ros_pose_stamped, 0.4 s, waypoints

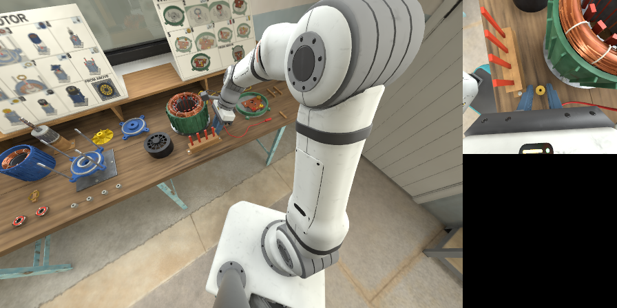R 393 364 818, -26 32 -91, 78 62 0, 27. Camera -10 170 1316, 51 16 -84, 29 -96 0
pose: {position: {x: 0.3930, y: 0.3635, z: 0.8178}, orientation: {x: -0.426, y: -0.881, z: -0.088, w: 0.188}}
gripper: {position: 0.0267}

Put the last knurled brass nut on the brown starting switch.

pose: {position: {x: 0.3930, y: 0.3636, z: 0.8177}, orientation: {x: -0.426, y: -0.881, z: -0.088, w: 0.188}}
gripper: {position: 0.0000}
